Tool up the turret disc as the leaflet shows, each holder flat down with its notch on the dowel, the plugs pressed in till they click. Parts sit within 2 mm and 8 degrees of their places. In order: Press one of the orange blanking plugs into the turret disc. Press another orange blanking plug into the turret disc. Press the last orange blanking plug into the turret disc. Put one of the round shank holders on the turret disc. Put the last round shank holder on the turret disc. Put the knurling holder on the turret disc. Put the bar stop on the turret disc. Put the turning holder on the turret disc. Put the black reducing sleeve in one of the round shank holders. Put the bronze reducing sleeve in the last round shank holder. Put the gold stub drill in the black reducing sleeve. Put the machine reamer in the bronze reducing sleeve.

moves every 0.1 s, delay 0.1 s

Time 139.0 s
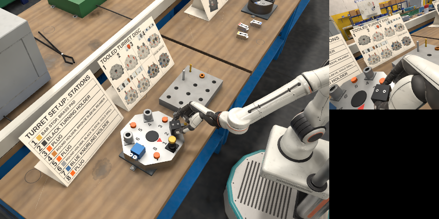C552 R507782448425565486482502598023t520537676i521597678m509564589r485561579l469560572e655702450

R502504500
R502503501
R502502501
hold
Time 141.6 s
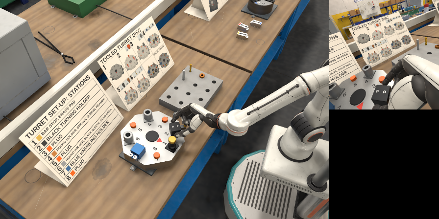C552 R507783447425565486482502598036t521527677i521606678m509562605r486557593l470556585e654702450

R501465501
R501473501
R500486500
R500497500
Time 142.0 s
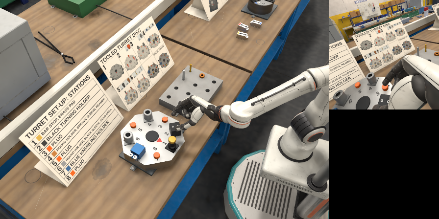C552 R507771448425565486482502598036t521527677i521606678m509562605r486557593l470556585e659702451

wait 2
Rt500499500i500502500
Rt500490502i499512502
Rt500475502i499527501
Rt500469500i500530499
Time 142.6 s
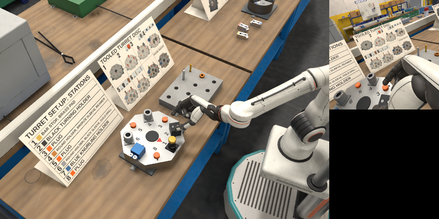C552 R507771447425565486482502598041t521524677i521611679m509562605r486557593l470556585e659702451

Rt500470497i501527496
Rt500481497i501516497
hold
hold
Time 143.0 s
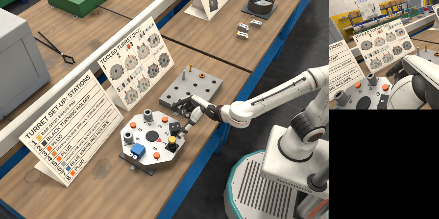C552 R507771447425565486482502598096t521487676i521647677m509562605r486557593l470556585e659702451

hold
hold
hold
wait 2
R505492508500502498500
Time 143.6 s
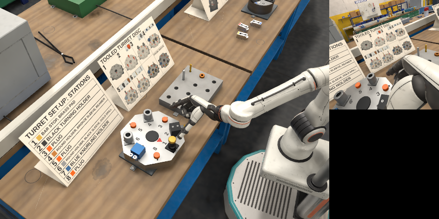C552 R507771447425565486482502598099t521485675i521649676m509562605r486557593l470556585e659702451

R510486517501503494500t500507501i500491502
R515486526502504491500t500513501i500486502
R519490534502506488500t500515501i500484501
R522495540502508485500t500513500i500488500
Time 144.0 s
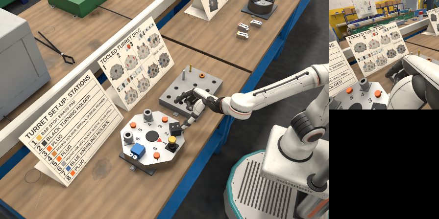C552 R512767456431572490488502599083t521495677i521636678m509562605r486557593l470556585e662702452

R524497543502509484500t500513500i500489500
R525503544502509483500t500513500i500488500
R523511542502508484500t500513500i500489500
R519526535502507486500t500511500i500489497
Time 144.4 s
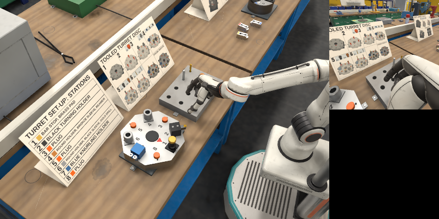C552 R524768474449586499500502600058t521512677i522620678m509562605r486557593l470556585e663702451

R514538526501505490500t500509495i500488488
R509543517501504493500t500509489i501488481
R506540511501503496500t501509484i502489483
R503533504t500504490i501497491
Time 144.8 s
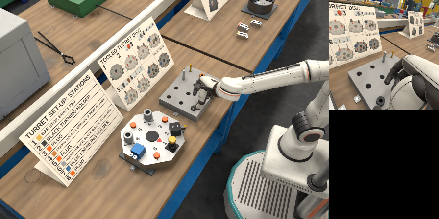C552 R530784484462592502507501600036t522526669i522603662m509562605r486557593l470556585e658702450

R502526502t501504490i501496497
R501515501t502507493i500501501
Rt502512493i501496500m500500499r500500499l500500498
Rt500500498i500499499m500500501r500500501l500499500
